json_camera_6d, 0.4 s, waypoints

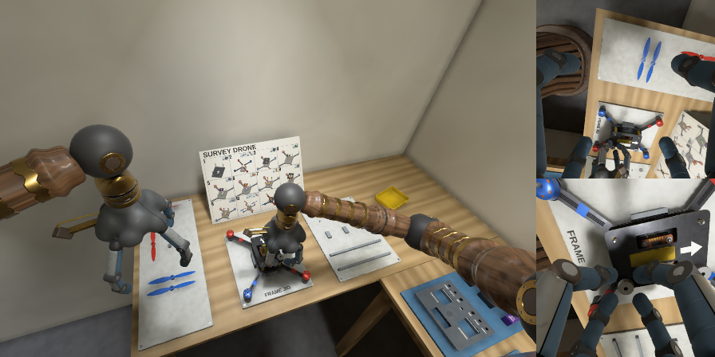R 41 258 854, -5 73 68, 60 -52 61, 35, tips 0 -27 178, 27 0 179, 0 27 179, -27 0 179. L -271 166 584, -6 74 67, -97 -20 13, 150, tips 0 85 179, 85 0 179, 0 -85 179, -85 0 179. Base. Camera 852, 6 -73 -68
{"right": {"position": [0.041, 0.258, 0.854], "rotation": [-0.796, -0.440, 0.415, 0.603, -0.520, 0.606], "gripper": 0.035, "thumb": [0.000, -0.027, 0.178], "index": [0.027, 0.000, 0.179], "middle": [0.000, 0.027, 0.179], "ring": [-0.027, 0.000, 0.179]}, "left": {"position": [-0.271, 0.166, 0.584], "rotation": [-0.233, 0.646, -0.727, -0.971, -0.200, 0.134], "gripper": 0.150, "thumb": [0.000, 0.085, 0.179], "index": [0.085, 0.000, 0.179], "middle": [0.000, -0.085, 0.179], "ring": [-0.085, 0.000, 0.179]}, "base": [0.000, 0.000, 0.000]}

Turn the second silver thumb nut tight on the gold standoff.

{"right": {"position": [0.041, 0.257, 0.855], "rotation": [-0.976, 0.103, -0.191, -0.210, -0.672, 0.710], "gripper": 0.037, "thumb": [0.000, -0.028, 0.178], "index": [0.028, 0.000, 0.179], "middle": [0.000, 0.028, 0.179], "ring": [-0.028, 0.000, 0.179]}, "left": {"position": [-0.271, 0.166, 0.584], "rotation": [-0.233, 0.646, -0.727, -0.971, -0.200, 0.133], "gripper": 0.150, "thumb": [0.000, 0.085, 0.179], "index": [0.085, 0.000, 0.179], "middle": [0.000, -0.085, 0.179], "ring": [-0.085, 0.000, 0.179]}, "base": [0.000, 0.000, 0.000]}
